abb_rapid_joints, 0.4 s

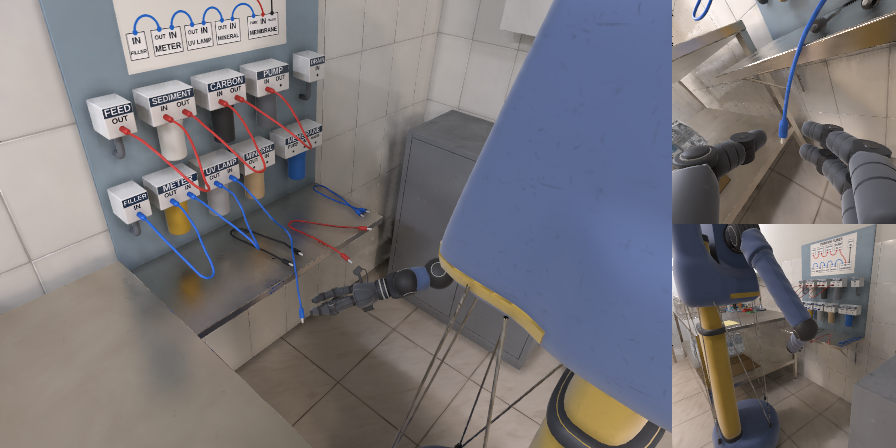R joints 15 37 -78 93 17 0 151, 564 40 687, 59 72 -35, 56 -68 -47, 41, tips 0 -32 177, 15 31 178, -15 31 179. Torso joints 896. Base. Camera -124 678 1644, 58 -58 -57, -69 -73 4
MoveAbsJ [14.7,36.7,-78.0,92.7,17.1,-0.3,151.4], vmax, fine, tool0;
g_MoveTo 41.1;
Set_thumb [0.0,-32.5,176.5];
Set_index [15.2,31.2,178.4];
Set_middle [-15.2,31.1,178.6];
Set_torso [896.0];
Set_base [0.0,0.0,0.0];

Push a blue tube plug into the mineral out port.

MoveAbsJ [15.5,34.4,-77.6,90.5,16.0,-0.9,151.4], vmax, fine, tool0;
g_MoveTo 33.7;
Set_thumb [0.0,-27.6,175.9];
Set_index [15.2,26.4,177.8];
Set_middle [-15.2,25.9,177.9];
